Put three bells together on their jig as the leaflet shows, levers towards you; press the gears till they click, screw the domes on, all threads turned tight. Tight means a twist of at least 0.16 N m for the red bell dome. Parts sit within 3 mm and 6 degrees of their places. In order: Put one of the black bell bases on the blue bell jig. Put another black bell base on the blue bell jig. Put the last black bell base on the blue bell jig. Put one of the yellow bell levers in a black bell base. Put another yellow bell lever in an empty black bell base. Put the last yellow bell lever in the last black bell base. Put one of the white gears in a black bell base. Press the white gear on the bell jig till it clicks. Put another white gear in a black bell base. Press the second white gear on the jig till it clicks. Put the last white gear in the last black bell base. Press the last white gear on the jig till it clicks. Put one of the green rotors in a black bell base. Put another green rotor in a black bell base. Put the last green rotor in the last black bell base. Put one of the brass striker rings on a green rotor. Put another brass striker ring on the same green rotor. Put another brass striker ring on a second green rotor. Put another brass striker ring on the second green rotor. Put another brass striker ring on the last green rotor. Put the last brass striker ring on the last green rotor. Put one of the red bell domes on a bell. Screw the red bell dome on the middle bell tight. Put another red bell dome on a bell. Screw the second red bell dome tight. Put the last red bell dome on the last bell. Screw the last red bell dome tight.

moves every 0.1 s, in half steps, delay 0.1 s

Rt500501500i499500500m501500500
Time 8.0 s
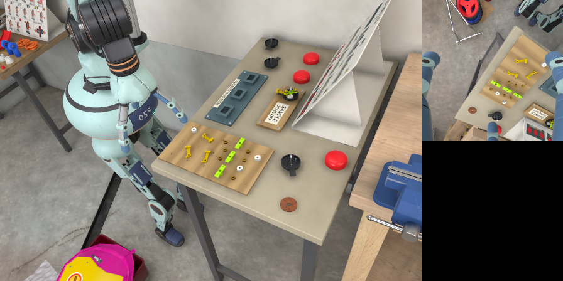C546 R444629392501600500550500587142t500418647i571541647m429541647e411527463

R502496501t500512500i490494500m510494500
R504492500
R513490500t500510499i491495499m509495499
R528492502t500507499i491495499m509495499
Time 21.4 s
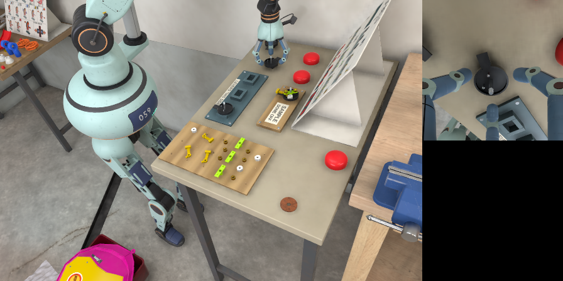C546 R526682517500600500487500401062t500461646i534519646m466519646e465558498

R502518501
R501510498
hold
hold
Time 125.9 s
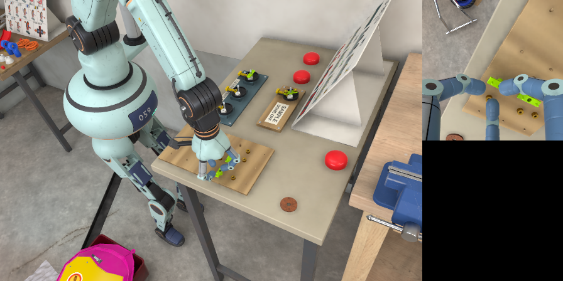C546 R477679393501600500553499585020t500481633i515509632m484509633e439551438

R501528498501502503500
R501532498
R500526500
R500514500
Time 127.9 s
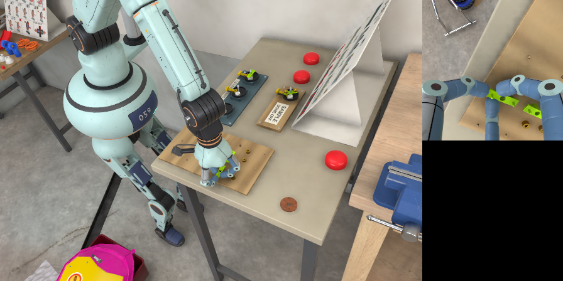C546 R477686393500600501554500584011t500487632i513507632m488506633e441555436

R499480502
R500476504
R504466520
R510456540
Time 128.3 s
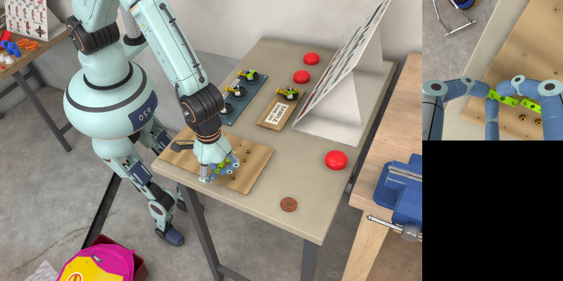C546 R477681394500600500554500584012t500487632i513507633m488506633e440551439

R515456571
R519464600
R524472616500498500500
R525478619
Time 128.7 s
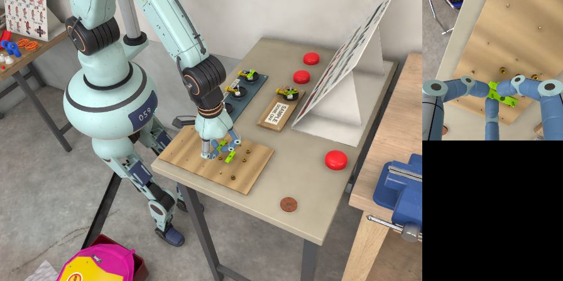C546 R480672411500600500554500584012t500487632i513507633m488506633e438542452

R526482621
R525486623502498501500
R526488626
R526492621503498499500
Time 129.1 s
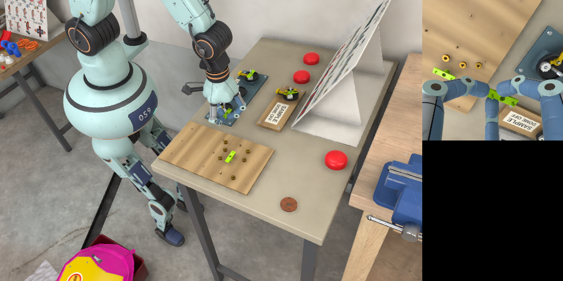C546 R486668439500600499552501585012t500487632i513507633m488506633e437537465

R526500621503498499500
R525508619
R522514602
R519520580
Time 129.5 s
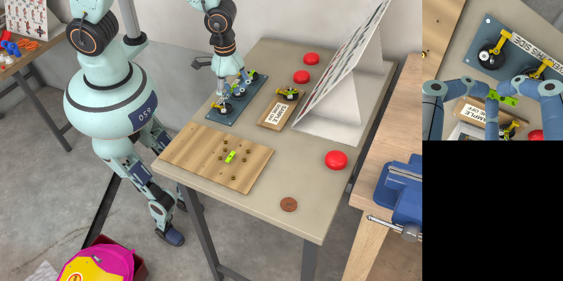C546 R491669467500600500552500586012t500487632i513507633m488506633e440536475

R512524553i498498498m503500498
R506522525
R503514508
hold
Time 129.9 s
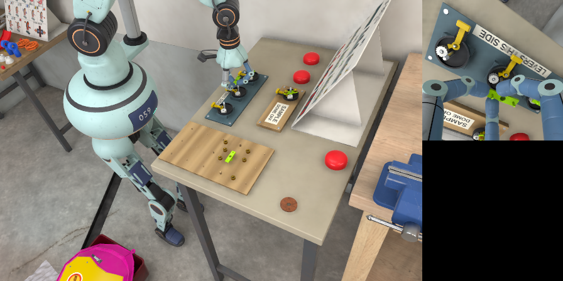C546 R493673474500600500552500586011t500487632i513506632m488506633e444538477

hold
R500500500500498500500
hold
R500500500500502500500
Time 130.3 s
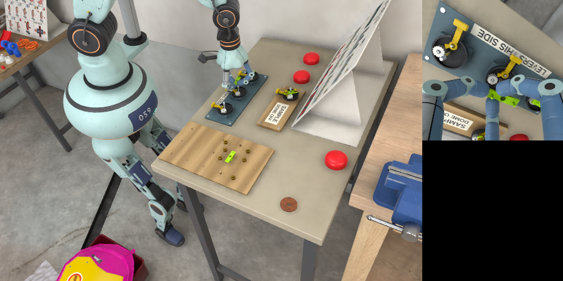C546 R493673474500600501551500586011t500487632i513506632m488506633e444538477

R500504500500512500500
R499510502500520500500
R499512502500516500500i497500499
R500510500
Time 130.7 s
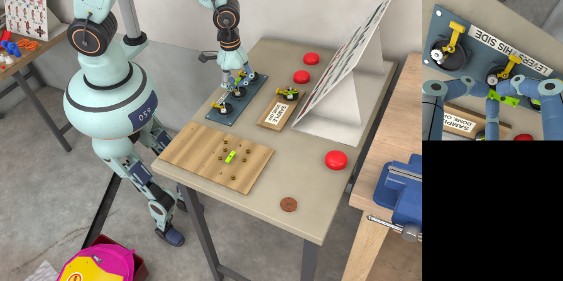C546 R493675475500600501560500580011t500487632i513506632m488506633e445539477

R500510500
R500510500
R500510500
R500510500
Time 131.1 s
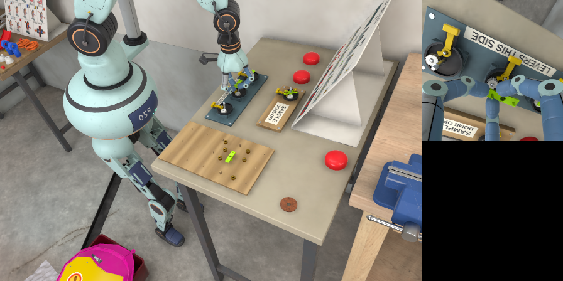C546 R493677475500600501560500580012t500487632i513507632m488507633e447540477

R500510500
R500510500
R500510500
R500510500
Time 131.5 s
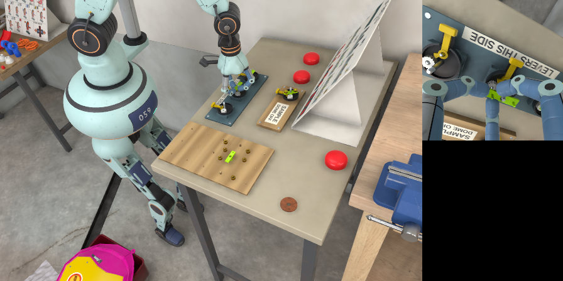C546 R493679475500600501560500580012t500487632i513507632m488507633e448542476

R500508500
R500508500
R500506500
hold
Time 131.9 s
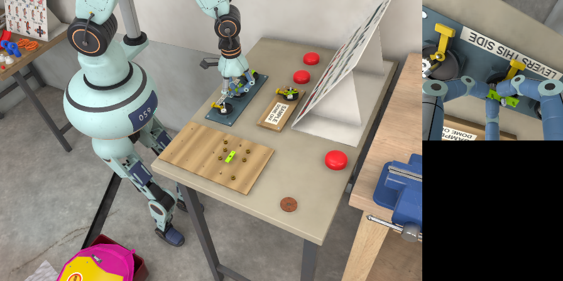C546 R493681475500600501560500580012t500487632i513507632m488507633e450543476

hold
Rt500500501m502499499
Rt500500501i499500500m501500500
Rt500499500i501501500m499501500
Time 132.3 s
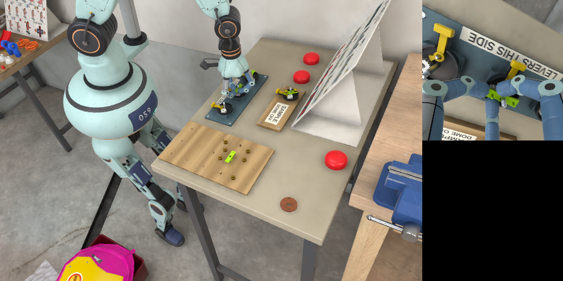C546 R493681475500600501560500580012t500486633i513507633m488506633e450543476

Rt500497499i503502500m497502500
Rt500496499
Ri502501500
Rm498501500
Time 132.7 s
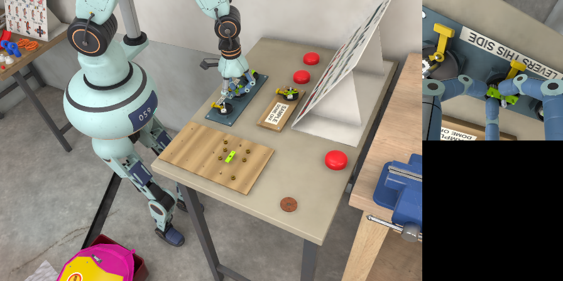C546 R493681475500600501560500580020t500482632i516509633m484508633e450543476

hold
hold
Rt500499501
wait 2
R500492500i500501500
R500484500
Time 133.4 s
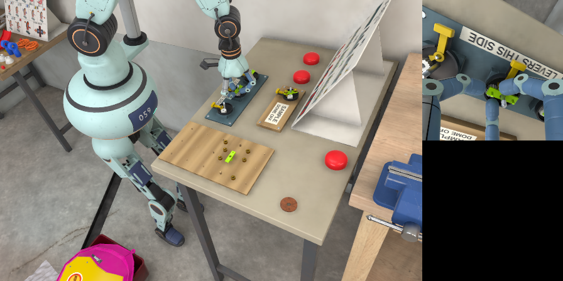C546 R493680475500600501560500580021t500481633i516509633m484509633e449542476

R500478500
R500474500
R500470496
R498466486
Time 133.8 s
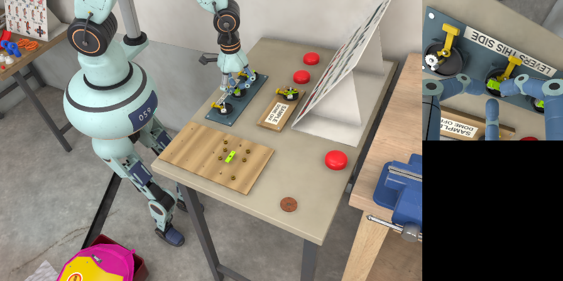C546 R493675474500600501560500580021t500481633i516509633m484509633e445539477

R493466459
R489472430500498500500
R488480405500496500500
R486488391500494500500
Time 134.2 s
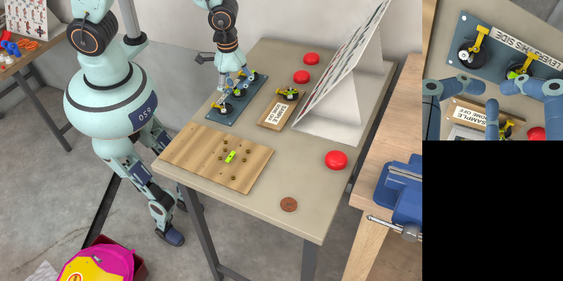C546 R491669460500600501559499581021t500481633i516510633m484509633e439536472

R484496381498494499500
R482504380498496499500
R483512383497496501500
R485518384497494501500
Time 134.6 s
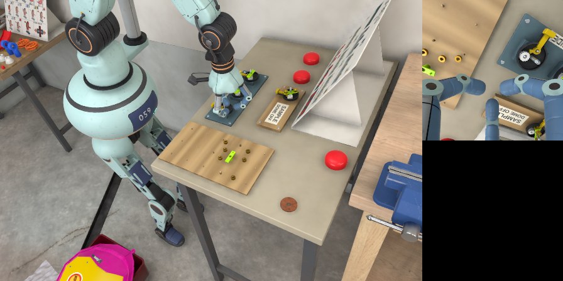C546 R488669434501600501556499583021t500481633i516510633m484509633e439539461

R485522384
R485526388500496500500
R488528410498496499500
R491530431
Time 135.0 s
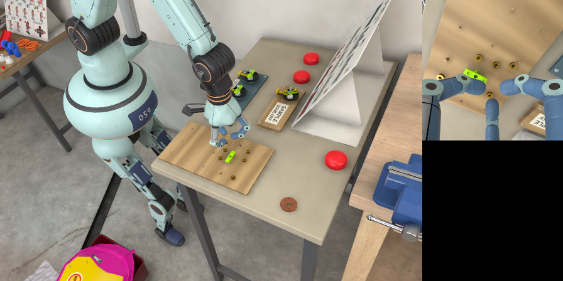C546 R484675409501600501553499585021t500481633i516510633m484509633e441546448

R495528460
R498524481
R500514496
R500504500
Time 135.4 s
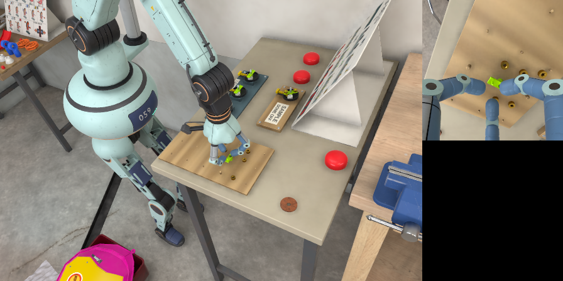C546 R484679405501600500553499585021t500481633i516510633m484509633e442550444

hold
hold
R500516500501498503500
R500530500
R502532501
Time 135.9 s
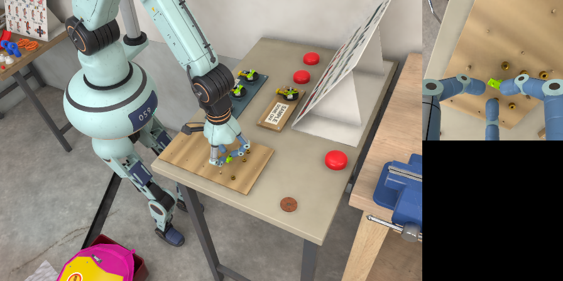C546 R484682405500600501552500585021t500481633i516510633m484509633e444552443

R502526501
R500514500
hold
hold
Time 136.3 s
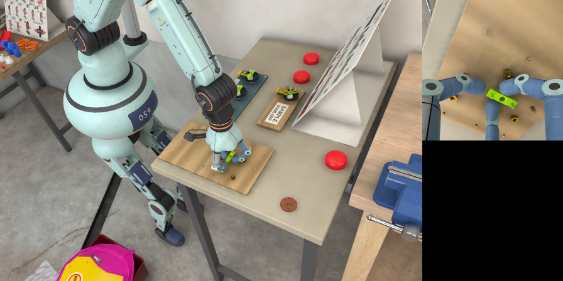C546 R484686405500600500552500585021t500481633i516510633m484509633e445554441

R500500500
Rt500505500i496497500m505498500
hold
Rt500505500i496497500m505498500
Rt500505500
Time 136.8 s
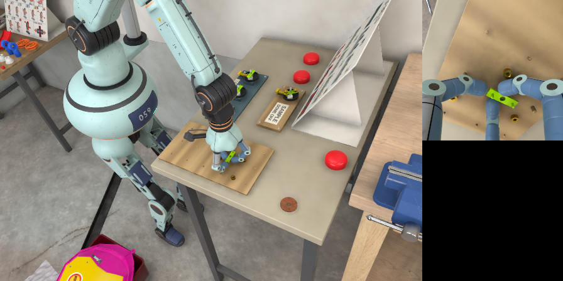C546 R484686405500600500552500585013t500486633i513507633m487507633e445554441

Rt500500499i499500499m501499499
Rt500500498i497499497m503498497
hold
Rt500501499i497499498m503499498
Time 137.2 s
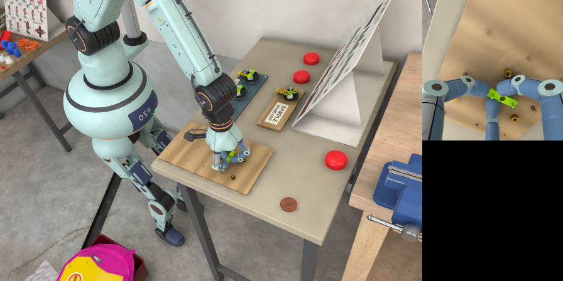C546 R484686405500600500552500585012t500486632i513507632m488506633e445554441

Ri498499499
hold
hold
R500494500
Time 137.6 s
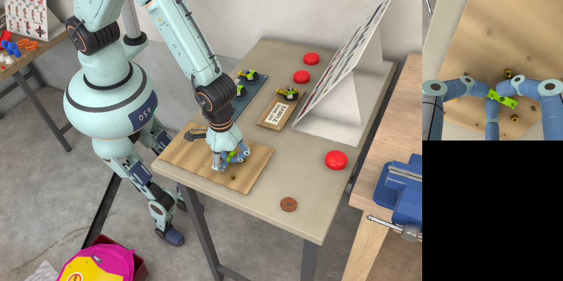C546 R484686405500600500552500585012t500486632i513507632m488506632e445554441

R500488500
R500482500
R498478504
R498468517
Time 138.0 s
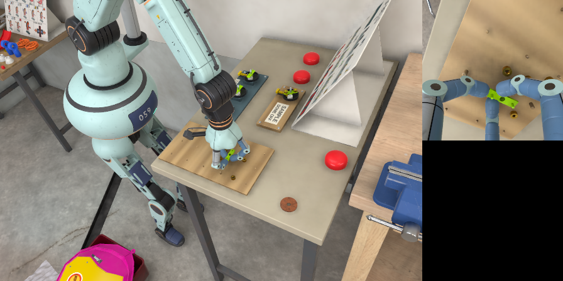C546 R484683405500600500552500585012t500486632i513507632m488506632e444551443

R498460537
R497460565
R495462589
R495468607
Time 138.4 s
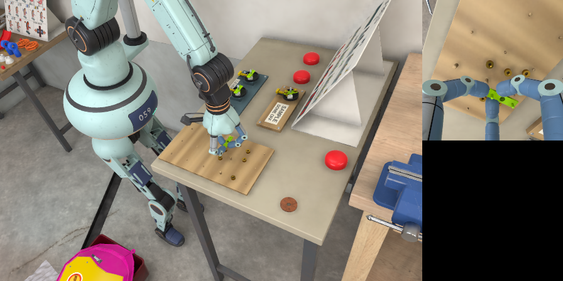C546 R483674419500600500552500585012t500486632i513507632m488506632e440543453

R494472615
R493480616
R495488613
R496502596
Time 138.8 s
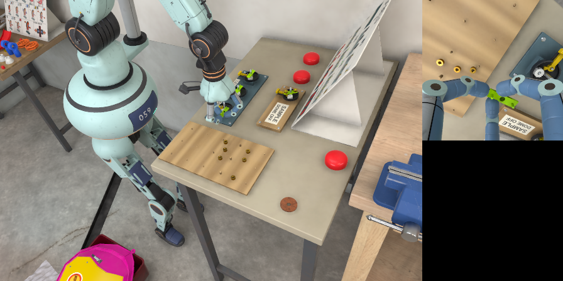C546 R482669444500600500552500585012t500486632i513507632m488506632e435535466

R497514576
R499520544503498499500
R499520520
R499512506
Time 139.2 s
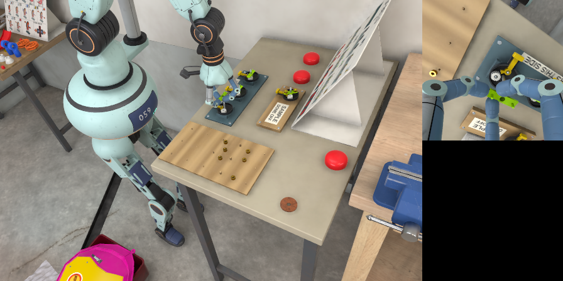C546 R481672455500600500551500586012t500486632i513507632m488506632e437535469

R501504503
hold
hold
R500502500
R500506500500504500500
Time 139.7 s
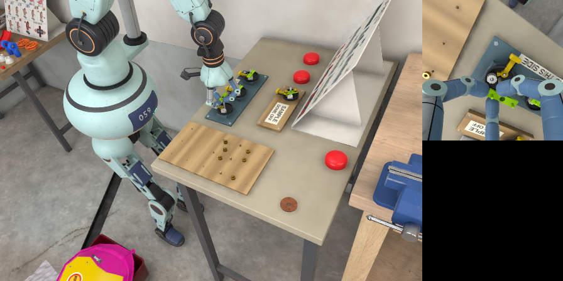C546 R481673455501600501551499586012t500486632i513507632m488506632e438536469

R500508500499506502500
R500510500
R500510500
R500510500
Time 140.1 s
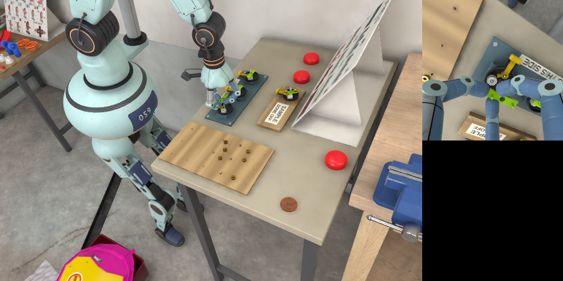C546 R481675455500600500554500584012t500486632i513507632m488506632e439537468

R500510500
R500510500
R500510500
R500510500
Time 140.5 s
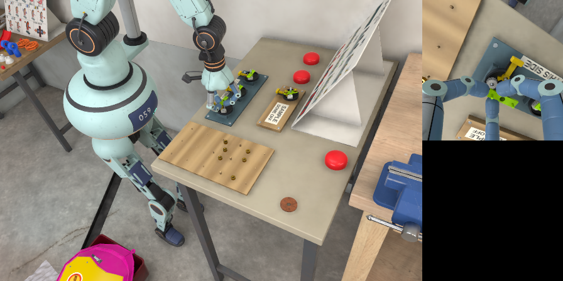C546 R481677455500600500554500584012t500486632i513507632m488506632e441538468

R500510500
R500510500
R500510500
R500512500
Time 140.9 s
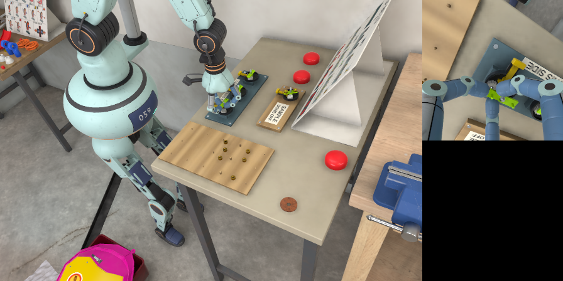C546 R481679455500600500553500584012t500486632i513507632m488506632e443539467

R500510500
R500506500
hold
hold
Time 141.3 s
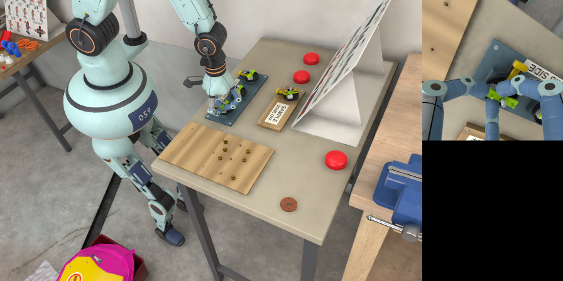C546 R481681455500600500553500584012t500486632i513507632m488506632e444540467

hold
Ri499500499m501500499
Rt500500501i499500500m501500500
Rt500498500i502501500m498501500
Rt500496500i503502500m497502500
hold
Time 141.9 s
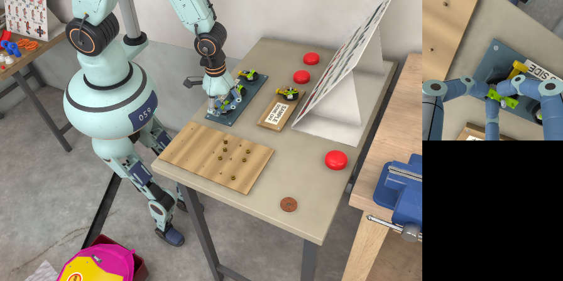C546 R481681455500600500554500584016t500484632i514508632m486507633e444540467

Rm498501500
Rm499501500
Rt500499500
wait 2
R500492500t500501500i499500500
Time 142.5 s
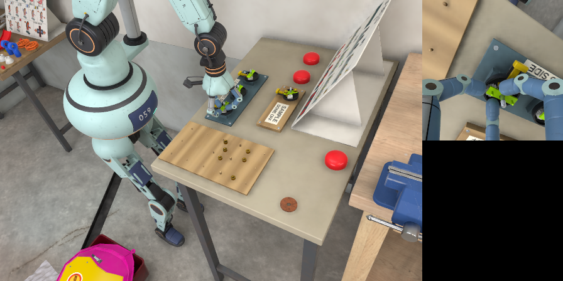C546 R481681455500600500554500584020t500482632i516509632m484509632e444540467

R500484500
R498480499
R498476499
R501472498
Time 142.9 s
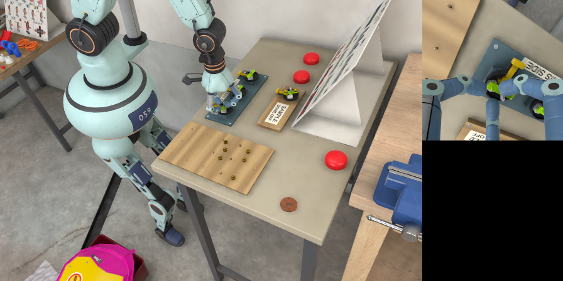C546 R481676455500600500553500584019t500483632i515509632m484509632e440538468

R503468493
R508466469
R514470443
R522484417500498500500
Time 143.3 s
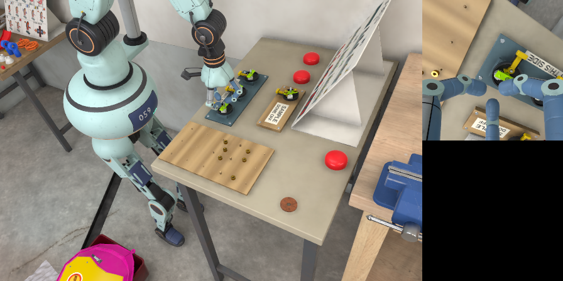C546 R483670448500600500553500585019t500483632i515509632m484509632e436536467

R528498400
R530508392500496500500
R530516390
R528522396498498499500
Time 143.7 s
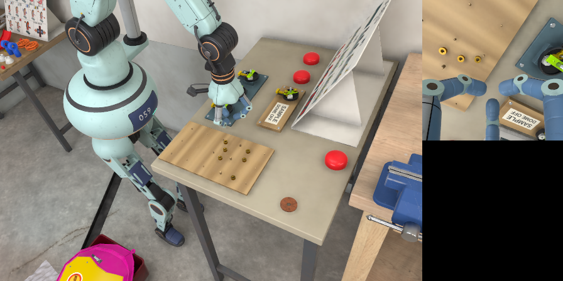C546 R489671426500600501551499586019t500483632i515509632m484509632e441542456

R527528402498498499500
R523532420498498499500
R517534442498498499500
R510530465
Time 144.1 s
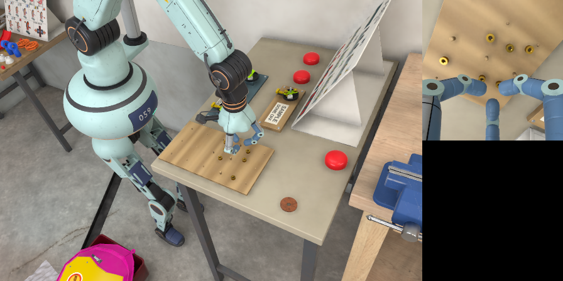C546 R494678408500600501550499587019t500483632i515509632m484509632e447552445

R505522485
R502512496
hold
R499500502
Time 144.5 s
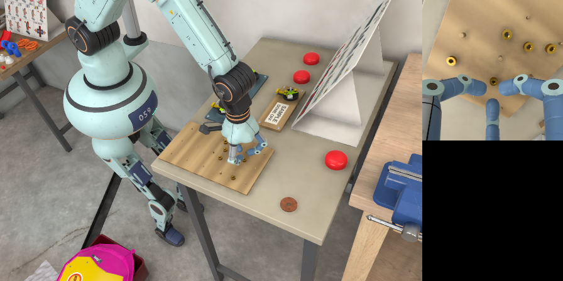C546 R495681406500600501550499587019t500483632i515509632m484509632e448555444

hold
R500502500
R500510500
R501520503
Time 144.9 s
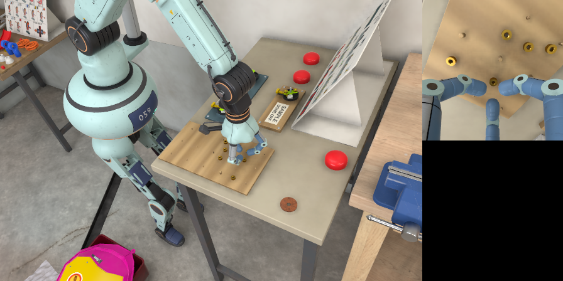C546 R495682406500600500550499587019t500483632i515509632m484509632e448555444

R501526503
R502526501
R502520501
R500514500
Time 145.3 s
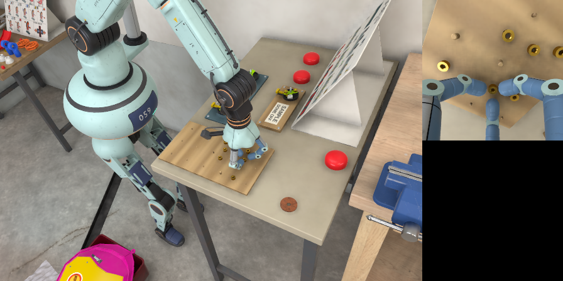C546 R495687406500600501550499587019t500483632i515509632m484509632e450558442

hold
hold
R500500500
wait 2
R500504500500498500500
R500506500
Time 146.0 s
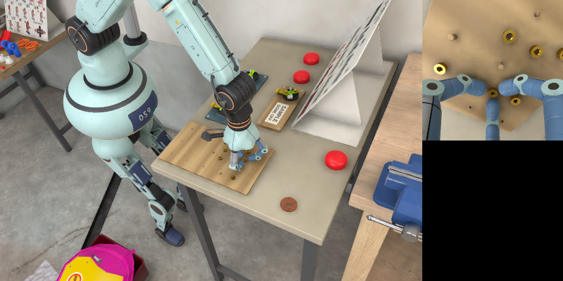C546 R495688406500600500550499587019t500483632i515509632m485509632e451559442

R500500500500500500500
Rt500499501m500500501
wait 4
Rt500504500i496498500m504498500
Rt500505500
